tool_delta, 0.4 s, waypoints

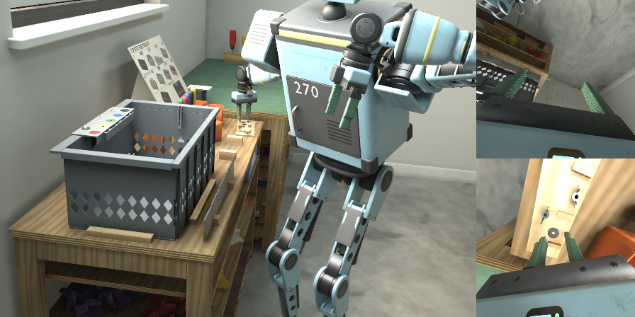R 60 660 2262, 1 100 1, -88 1 -48, 34. L 251 320 1148, -20 98 -2, 9 0 -100, 110. Base. Camera 703, 2 36 93, 100 -5 0

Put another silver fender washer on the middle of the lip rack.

R504496525500500500500 L500500500 B500500500
